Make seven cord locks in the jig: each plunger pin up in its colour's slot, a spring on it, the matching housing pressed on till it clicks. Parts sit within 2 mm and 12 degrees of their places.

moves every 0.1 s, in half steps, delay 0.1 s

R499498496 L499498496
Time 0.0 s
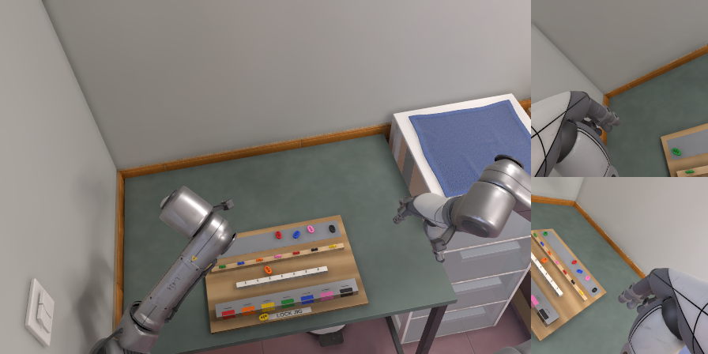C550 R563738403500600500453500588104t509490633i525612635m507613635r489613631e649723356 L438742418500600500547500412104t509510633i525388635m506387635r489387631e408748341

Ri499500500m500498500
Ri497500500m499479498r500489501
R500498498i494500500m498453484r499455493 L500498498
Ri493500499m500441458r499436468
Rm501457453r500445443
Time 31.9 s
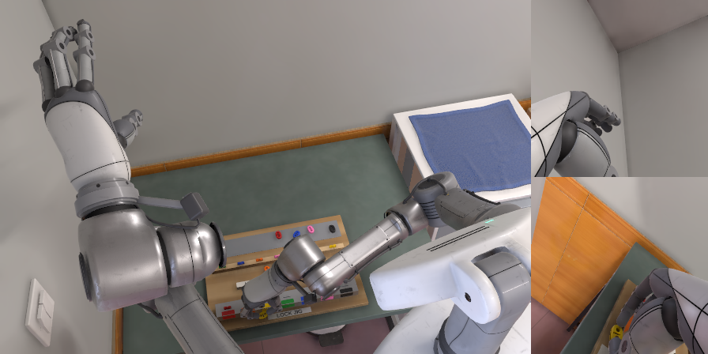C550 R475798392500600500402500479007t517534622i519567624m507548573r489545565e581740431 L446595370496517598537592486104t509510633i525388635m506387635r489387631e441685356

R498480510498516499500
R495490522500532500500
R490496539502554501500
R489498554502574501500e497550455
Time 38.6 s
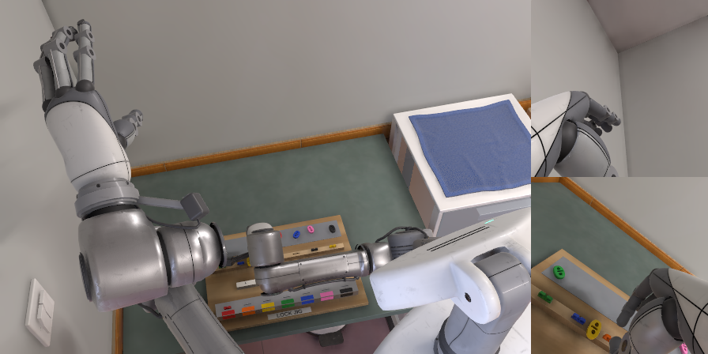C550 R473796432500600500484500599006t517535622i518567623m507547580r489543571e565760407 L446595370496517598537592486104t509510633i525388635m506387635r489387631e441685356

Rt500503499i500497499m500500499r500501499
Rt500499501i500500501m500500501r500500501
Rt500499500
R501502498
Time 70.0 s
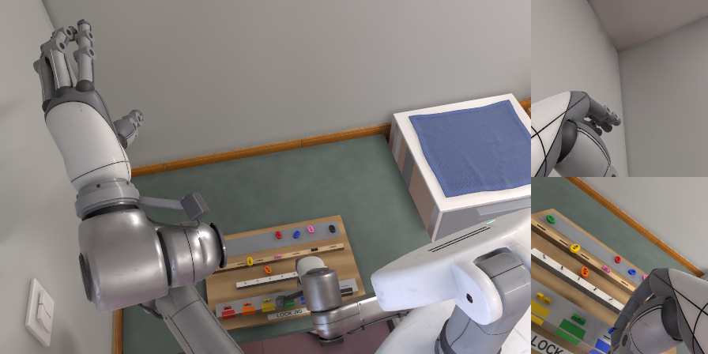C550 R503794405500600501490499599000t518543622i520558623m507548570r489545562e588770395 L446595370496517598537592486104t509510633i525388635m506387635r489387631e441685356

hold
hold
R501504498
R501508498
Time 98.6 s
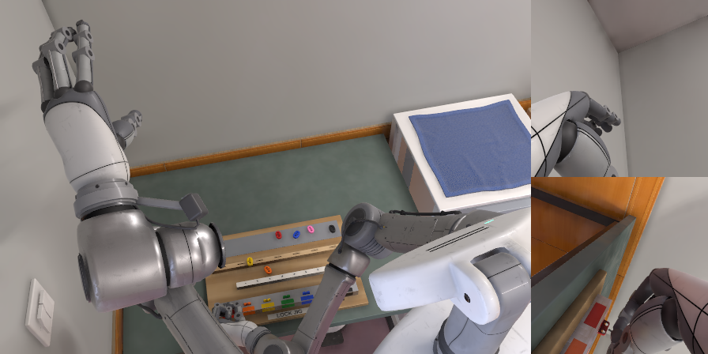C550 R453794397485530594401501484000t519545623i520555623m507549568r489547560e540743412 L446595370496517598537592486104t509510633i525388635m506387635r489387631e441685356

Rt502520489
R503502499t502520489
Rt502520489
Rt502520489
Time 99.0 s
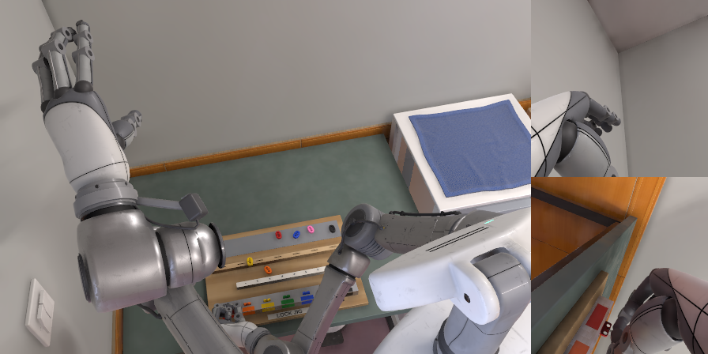C550 R453794397485530594401501484000t519545623i520556623m507549568r489547560e540744411 L446595370496517598537592486104t509510633i525388635m506387635r489387631e441685356

Rt502520489
Rt502520489
Rt502520489
Rt501510495i501492496
Rt500499500i500499500
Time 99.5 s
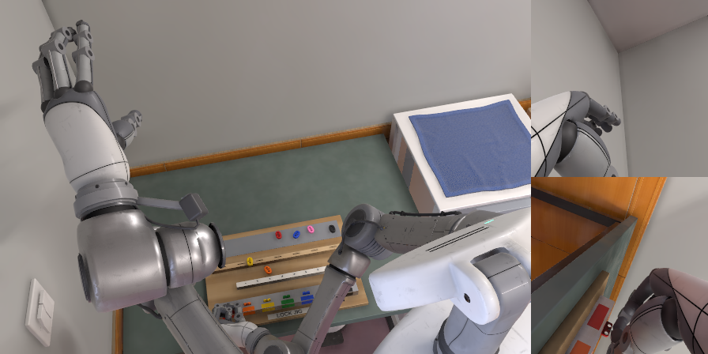C550 R453794397485530594401501483000t519545623i520556623m507549568r489547560e540744412 L446595370496517598537592486104t509510633i525388635m506387635r489387631e441685356

Ri500501500
Rt500499500
Rt500499500i500502500
Rt499496500i499504500m500499505r500498504
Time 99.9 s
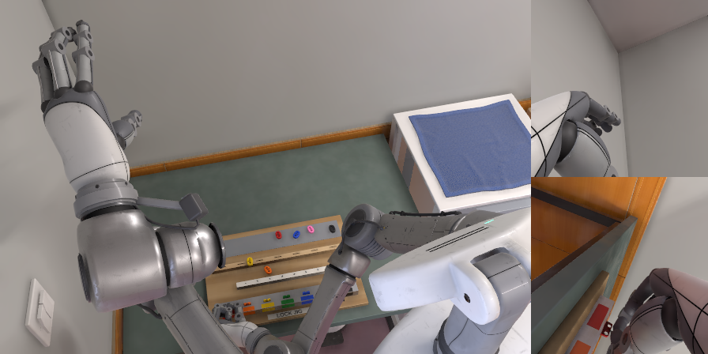C550 R453794397485530594401501483000t518544623i520557623m507549568r489547560e540744412 L446595370496517598537592486104t509510633i525388635m506387635r489387631e441685356

Rt499495499i499506500m499499506r500499505
Rm499500506r500499506
Rm500497505r500499506
Rt500499500m500498505r500499505
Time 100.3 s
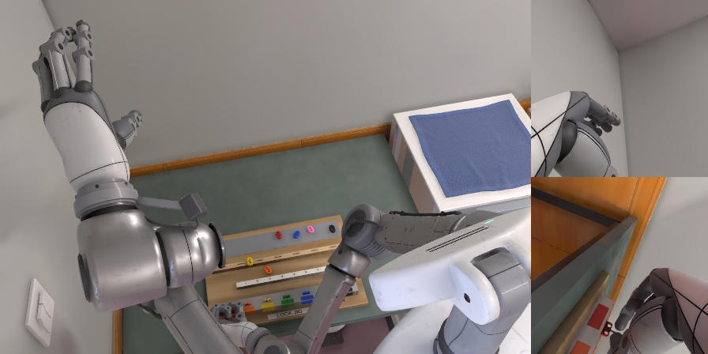C550 R453794397485530594401501483000t518539622i519562623m507548574r489546566e540744412 L446595370496517598537592486104t509510633i525388635m506387635r489387631e441685356

R501496498r500498504
R502492496r500499503
R504488495t499496500i499504500m500501502
R504482495t499492500i499507500
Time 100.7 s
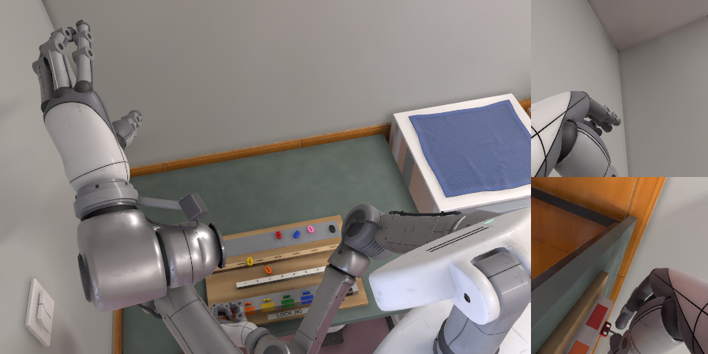C550 R453794397485530594401501483000t518539622i519563624m507546578r489544571e540743412 L446595370496517598537592486104t509510633i525388635m506387635r489387631e441685356

R508482506494508498500t498490500i498510500m500501502e497492507
R514486523484520498500i499507500
R523490548470534499500
R534490570457548500500
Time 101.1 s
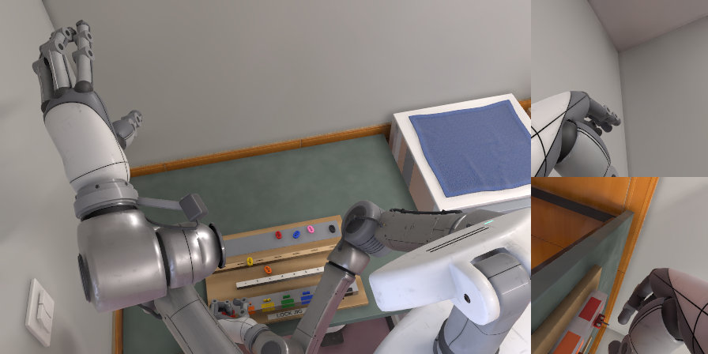C550 R455791400494537593400502493015t516529622i518573624m507547580r489544571e542743414 L446595370496517598537592486104t509510633i525388635m506387635r489387631e441685356

R542488586448560505500e544510520
R546490592446564510500e547510522
R548490595448564517500e554510520
R549492598449564524500e562514519
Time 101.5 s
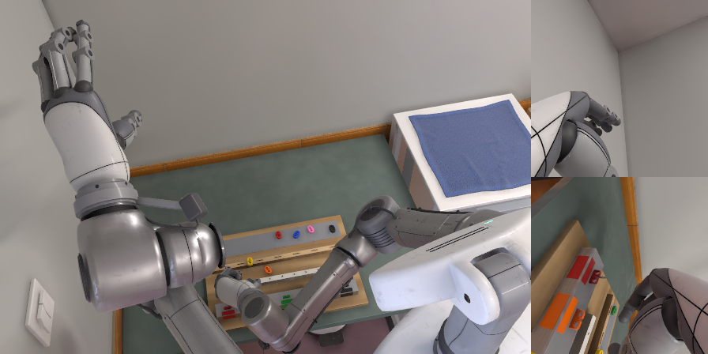C550 R465791417526569567406502534016t516528622i517573624m507547580r489544571e553746418 L446595370496517598537592486104t509510633i525388635m506387635r489387631e441685356

R553492597453564530500e567516515
R557494599457566536500e571518512
R558494597464566541500e573518506
R558494595468566545500e575520501
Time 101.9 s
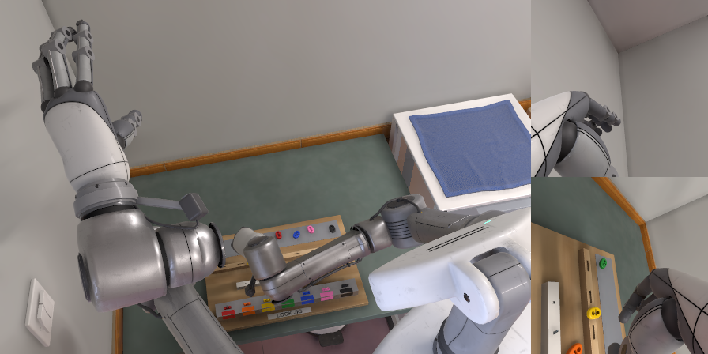C550 R476791436529593525432502573016t516528622i517573624m507547580r489544571e568749421 L446595370496517598537592486104t509510633i525388635m506387635r489387631e441685356

R554498585476560544500
R546506568484548539500
R533516546493534527500
R517526522498518514500
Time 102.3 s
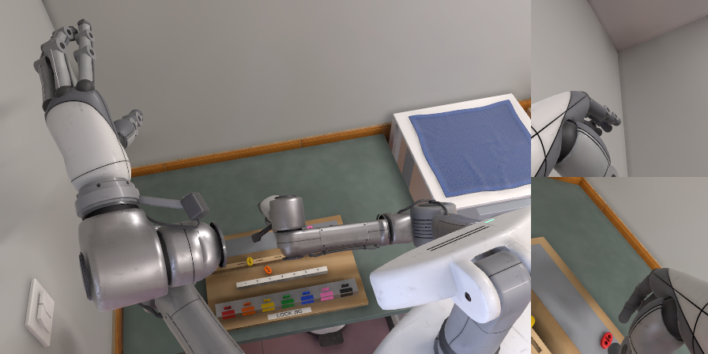C550 R486792452504600500466501594016t516528622i517573624m507547580r489544571e581754418 L446595370496517598537592486104t509510633i525388635m506387635r489387631e441685356

R506528507500508504500
R501520498
R500510496502500501500
hold
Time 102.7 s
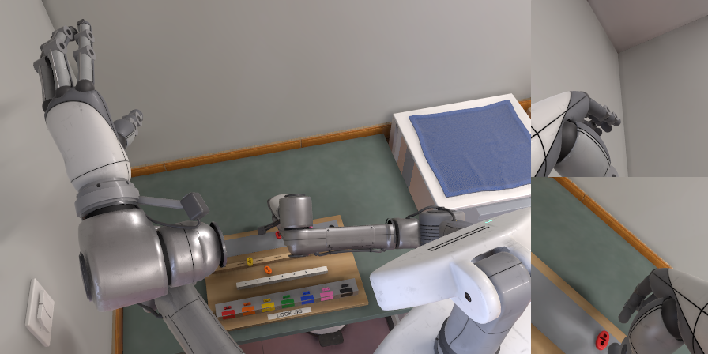C550 R487797454500600500471500596016t516528622i517573624m507547580r489544571e582756416 L446595370496517598537592486104t509510633i525388635m506387635r489387631e441685356

R501500498
hold
hold
hold
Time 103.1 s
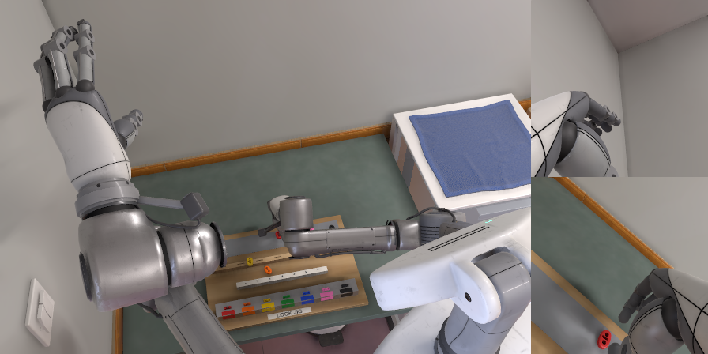C550 R487797454500600500471500596016t516528622i517573624m507547580r489544571e582756416 L446595370496517598537592486104t509510633i525388635m506387635r489387631e441685356

hold
R500496496
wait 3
R499502497
R499506497
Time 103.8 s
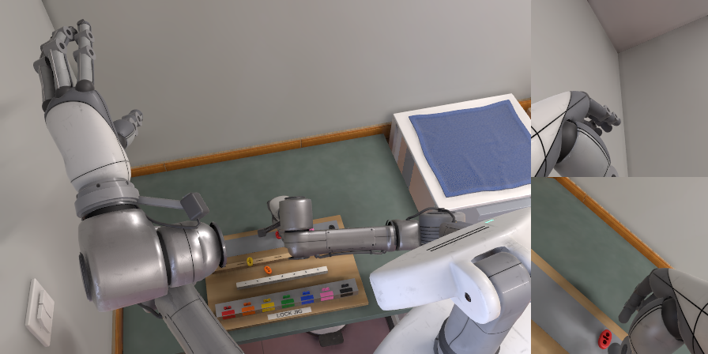C550 R486797453500600500471500596016t516528622i517573624m507547580r489544571e582756416 L446595370496517598537592486104t509510633i525388635m506387635r489387631e441685356

R497514497
R495518496
R496516498
R498510499
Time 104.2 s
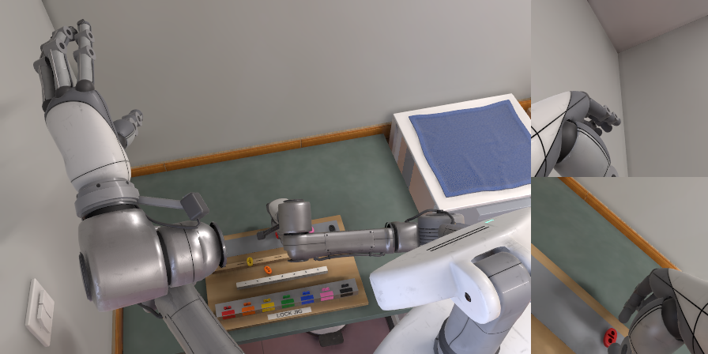C550 R485800453500600500471500596016t516528622i517573624m507547580r489544571e581757415 L446595370496517598537592486104t509510633i525388635m506387635r489387631e441685356

R501508498
R501508498
R501506498
R499504497
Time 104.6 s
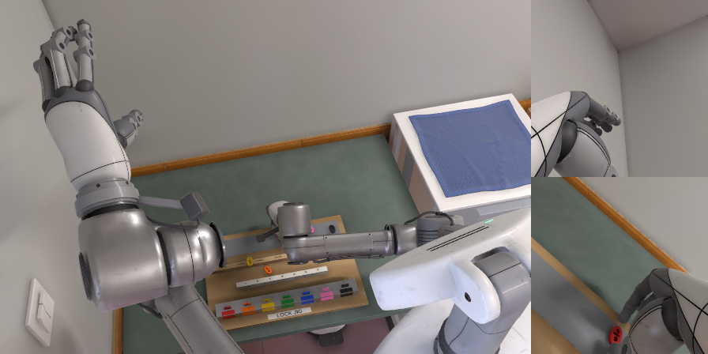C550 R485803453500600500471500596016t516528622i517573624m507547580r489544571e581757414 L446595370496517598537592486104t509510633i525388635m506387635r489387631e441685356

Re496496505
R501500498
hold
hold
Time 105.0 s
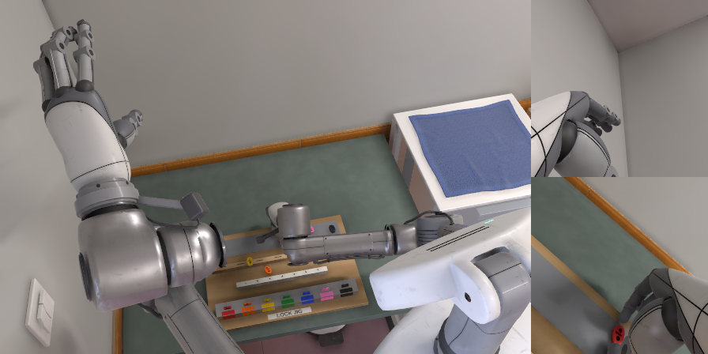C550 R485803453500600500471500596016t516528622i517573624m507547580r489544571e581757415 L446595370496517598537592486104t509510633i525388635m506387635r489387631e441685356

Rt500501500i500498500
Rt501505500i501495500
hold
Ri501495500
Rt500504500i500495500
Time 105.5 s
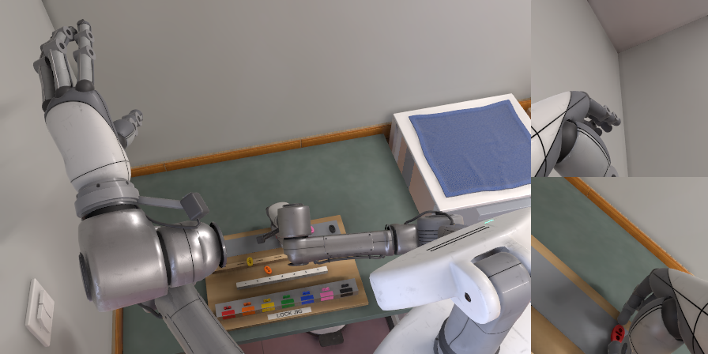C550 R485804453500600500471500596010t517532622i518569624m507547580r489544571e581757415 L446595370496517598537592486104t509510633i525388635m506387635r489387631e441685356

Rt501504500i500498500
Rt500502500i500498499r500500499
Rt500504499i501496498m500500497r500500497
hold
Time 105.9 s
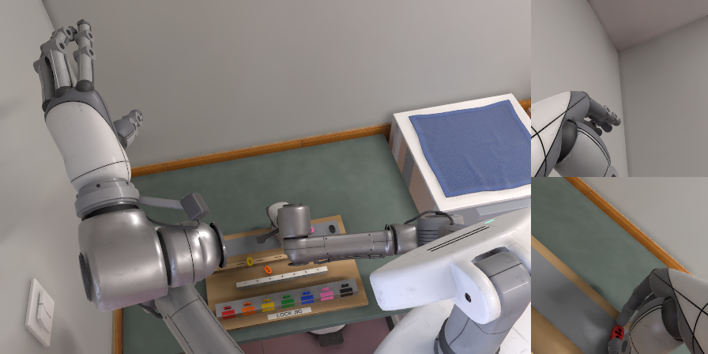C550 R485803453500600500471500596008t517534622i518567624m507547580r489544570e581757415 L446595370496517598537592486104t509510633i525388635m506387635r489387631e441685356

R501498498t501505498i501494498m500500496r500500497
R501496498t500505498m500500497r500500497
R501494498m500500497r500500497
R501492498m500500497r500500497
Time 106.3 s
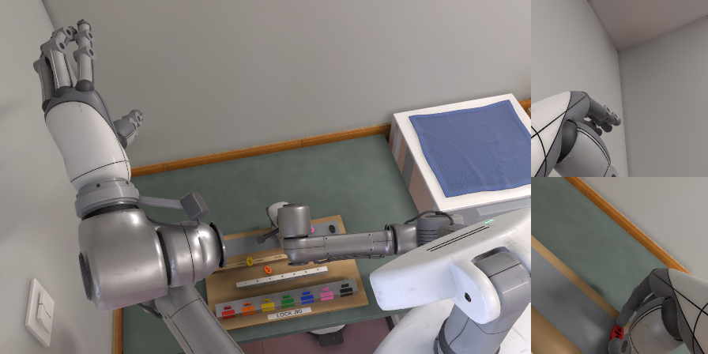C550 R485803453500600500471500596008t517534622i519566624m507547575r489544566e581757415 L446595370496517598537592486104t509510633i525388635m506387635r489387631e441685356

R501490498
R501486498t500504499i500497499m500500497r500501498
R500478496500502500500i500498499
R497472490m500500499r500501500
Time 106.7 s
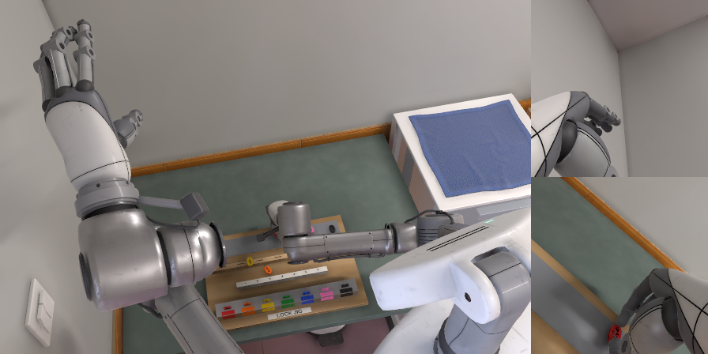C550 R485800453500600500471500596007t517534622i518567624m507547572r489545564e581757415 L446595370496517598537592486104t509510633i525388635m506387635r489387631e441685356

R489476468500506500500t500503499m500500501
R483484441500510500500r500500501
R475494418500514500500e457520467
R473498413501516498500e452520463
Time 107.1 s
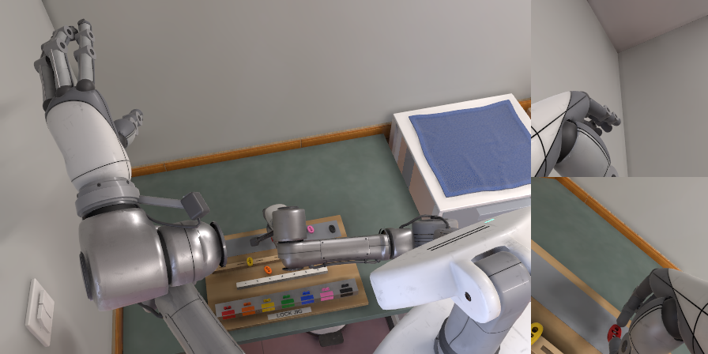C550 R482797443499600500478500597007t517534622i518567624m507547573r489545565e576759411 L446595370496517598537592486104t509510633i525388635m506387635r489387631e441685356

R478498433501512498500t500503499i501496499
R488498461t500504499
R496500483498502499500t500504499i501495498m500500499r500500499
Rt500503500i500497499
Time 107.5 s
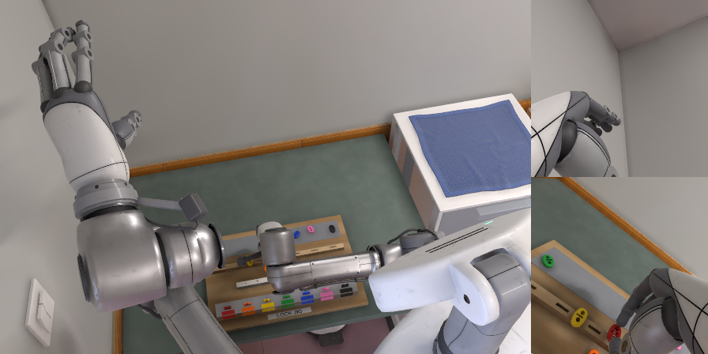C550 R478797433500600500483500599007t517534622i519567624m507547573r489545565e571762406 L446595370496517598537592486104t509510633i525388635m506387635r489387631e441685356

R503498499m500501500
Rt500503499m500500501r500500501
Rt500503499
hold
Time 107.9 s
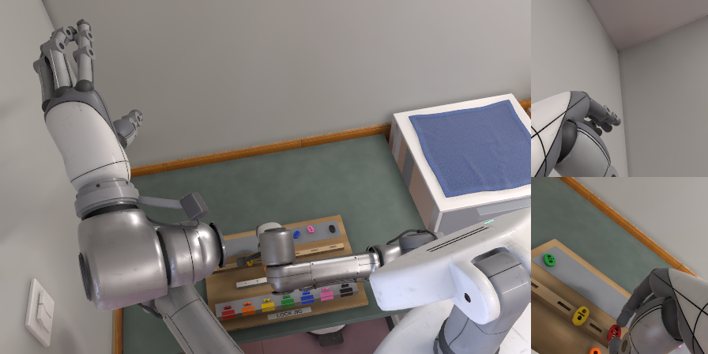C550 R479797433500600500483500599007t517534622i518567624m507547573r489545565e571762406 L446595370496517598537592486104t509510633i525388635m506387635r489387631e441685356

hold
R502500501
hold
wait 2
R505500498
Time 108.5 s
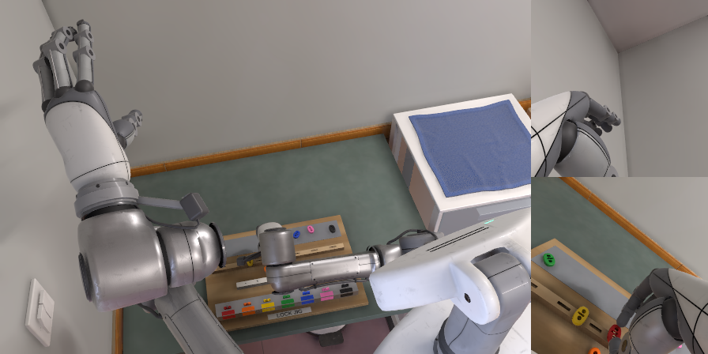C550 R479797433500600500483500599007t517534622i518567624m507547573r489545565e571762406 L446595370496517598537592486104t509510633i525388635m506387635r489387631e441685356

R505504498
R504506500
R503506499
R501506498
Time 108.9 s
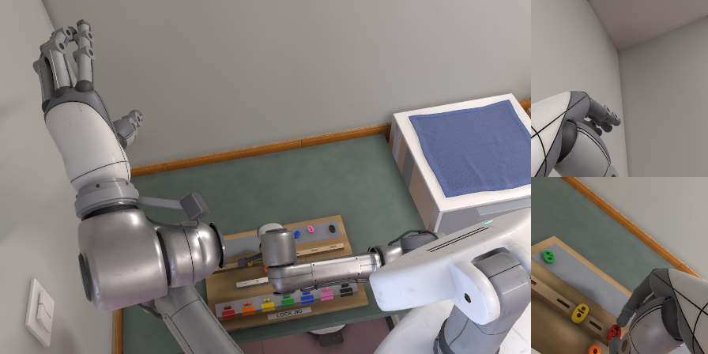C550 R479799433500600500483500599007t517534622i518567624m507547573r489545565e572762406 L446595370496517598537592486104t509510633i525388635m506387635r489387631e441685356

R501504498
hold
R501500498t500503499
Rt500501500i500499500
Rt500499500i500501500
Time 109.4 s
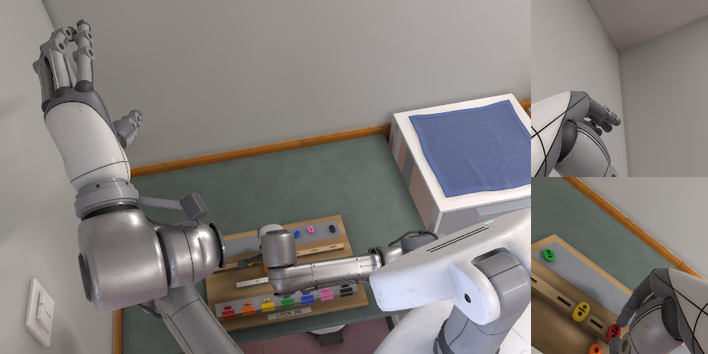C550 R479799433500600500483500599007t517534622i518567624m507547573r489545565e572762406 L446595370496517598537592486104t509510633i525388635m506387635r489387631e441685356

hold
R501500498t500498500i500502500
hold
Rt499497500i499504500
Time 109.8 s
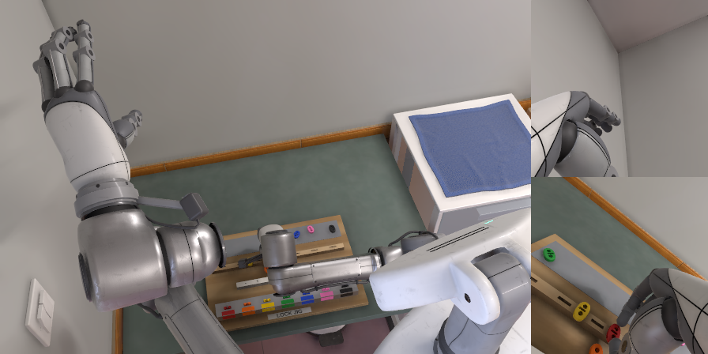C550 R479800433500600500483500599009t517533622i518568624m507547573r489545565e572762406 L446595370496517598537592486104t509510633i525388635m506387635r489387631e441685356

Rt499494500i499506500m500500504r500499503
Rm500500505r500499505
Rm500500506r500499505
hold
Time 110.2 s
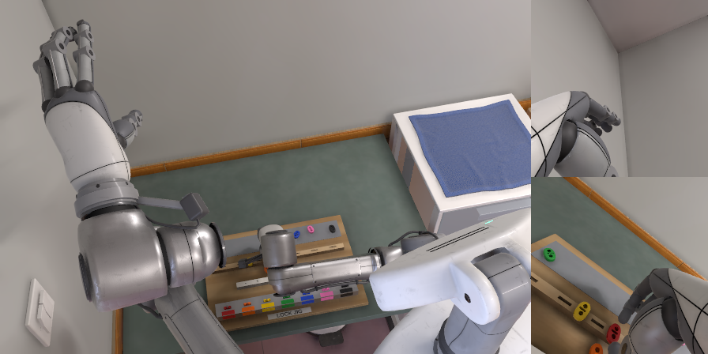C550 R479800433500600500483500599017t516528622i517574624m507547577r489544569e572762406 L446595370496517598537592486104t509510633i525388635m506387635r489387631e441685356

Rr500500502
Rm500500501
R503498499500500504500
R504498500500500511500
R506500500496498524500
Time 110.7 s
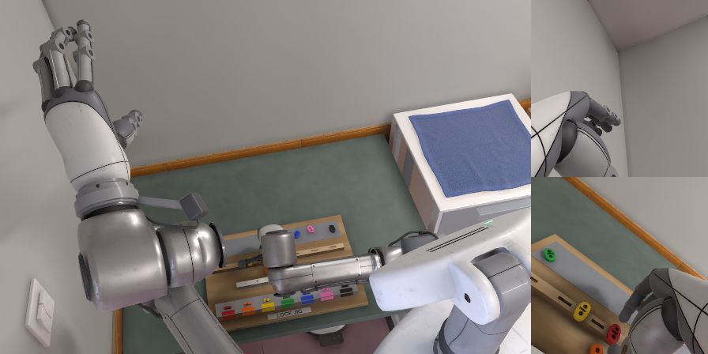C550 R479800433498600500483500599018t516527622i517574624m507547580r489544571e573763405 L446595370496517598537592486104t509510633i525388635m506387635r489387631e441685356

R511500500493498538500
R513500501490496550500e589516482
R514500502489496558500e599514475
R513502499490496556500e592514471
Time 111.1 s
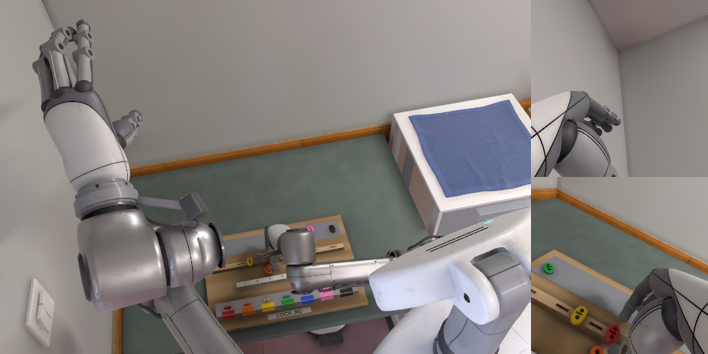C550 R480800433465593493481500598018t516527622i517574624m507547580r489544571e590766402 L446595370496517598537592486104t509510633i525388635m506387635r489387631e441685356

R511502500491496548500
R506502500493498532500
R504500500497500518500
R501500498499500508500
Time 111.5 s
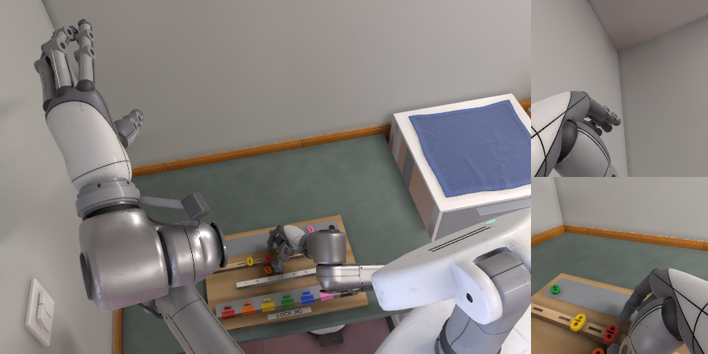C550 R481800433444582488479500598018t516527622i517574624m507547580r489544571e601768397 L446595370496517598537592486104t509510633i525388635m506387635r489387631e441685356

hold
hold
hold
R502500496500502500500
R500500496500506500500
